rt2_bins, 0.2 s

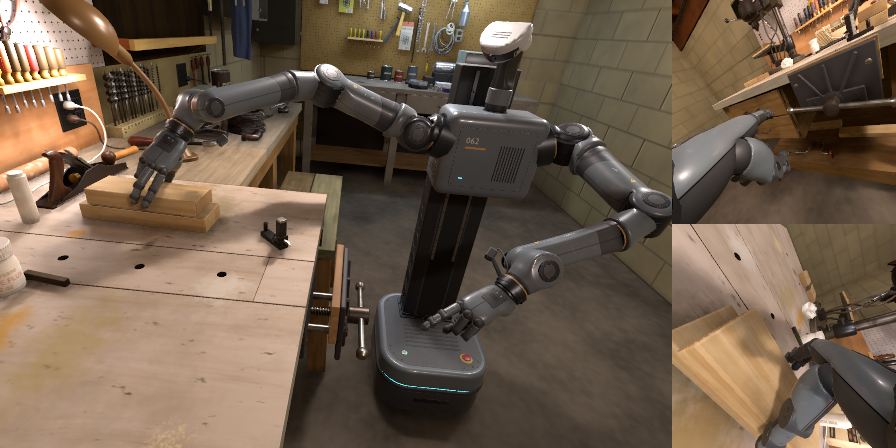R 390 -855 953, -4 -44 -90, 100 -6 -1, 96, tips 17 -13 122, 29 106 123, 6 107 125, -13 40 66. L 575 -163 780, -1 -36 -93, -63 73 -28, 16, tips 22 -59 112, 33 -143 96, 6 -40 65, -13 -38 60. Camera 1155 -418 1322, -88 -1 -47, -5 100 8

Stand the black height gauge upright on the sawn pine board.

0 129 129 143 129 127 127 0 128 128 128 128 128 128 128 128 128 128 128 128 128 128 128 128 128 128 213 128 128 128 128 128 128 128 128 128 128 128 128
